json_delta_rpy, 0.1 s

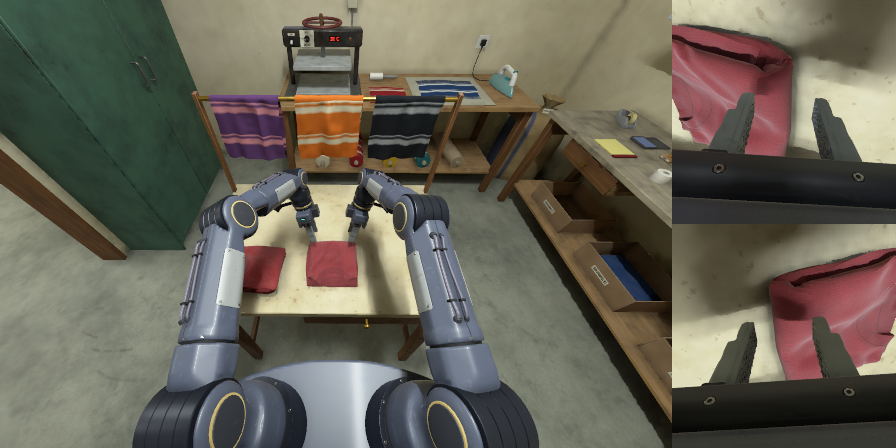R 615 -57 869, -24 25 -94, -97 1 25, 46. L 616 82 868, -25 -23 -94, 97 -1 -25, 48. Base. Head 0 50. Camera 52 0 1599, 64 0 -77, 0 -100 0

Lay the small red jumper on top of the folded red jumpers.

{"right": {"position": {"x": -2.0, "y": 1.0, "z": -3.8}, "rotation": {"roll": 0.0, "pitch": 0.9, "yaw": 0.0}}, "left": {"position": {"x": -1.5, "y": -0.5, "z": -3.9}, "rotation": {"roll": -0.1, "pitch": 0.4, "yaw": 0.0}}}
